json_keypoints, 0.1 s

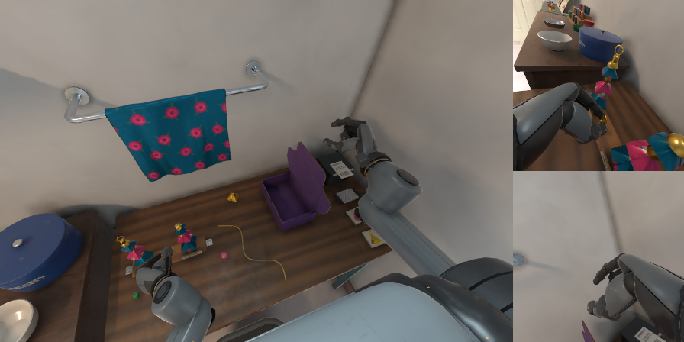R 483 -381 1133, 85 32 -43, 50 -75 43, 19, tips 17 22 123, 26 71 125, 6 44 75, -13 41 67. L 414 168 865, 71 -20 -67, -10 -98 19, 0, tips 16 -34 123, 24 -54 125, 6 -45 63, -14 -42 56. Base. Camera 123 -26 1493, 62 -22 -75, -33 -94 0
{"right": {"points": [381.2, -419.2, 1184.0, 472.9, -366.4, 1124.1, 492.6, -395.7, 1141.1], "thumb": [16.5, 21.7, 123.4], "index": [25.7, 71.0, 125.0], "middle": [5.6, 43.7, 74.9], "ring": [-13.1, 40.6, 66.7]}, "left": {"points": [328.6, 191.9, 946.0, 412.7, 157.8, 867.0, 414.7, 177.3, 863.2], "thumb": [16.0, -34.1, 122.9], "index": [24.1, -54.4, 124.9], "middle": [5.6, -44.6, 63.3], "ring": [-13.5, -42.3, 56.4]}, "base": [0.0, 0.0, 0.000]}

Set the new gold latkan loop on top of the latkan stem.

{"right": {"points": [382.0, -419.0, 1183.7, 473.6, -366.1, 1123.7, 493.3, -395.5, 1140.7], "thumb": [16.6, 21.8, 123.4], "index": [25.8, 70.7, 125.0], "middle": [5.6, 43.8, 74.4], "ring": [-13.2, 40.8, 66.2]}, "left": {"points": [335.0, 203.2, 966.0, 412.3, 155.4, 886.9, 417.7, 174.8, 883.1], "thumb": [19.1, -44.4, 119.8], "index": [23.1, -43.3, 120.5], "middle": [5.6, -44.7, 63.4], "ring": [-13.3, -41.6, 56.9]}, "base": [0.1, 0.0, 0.000]}
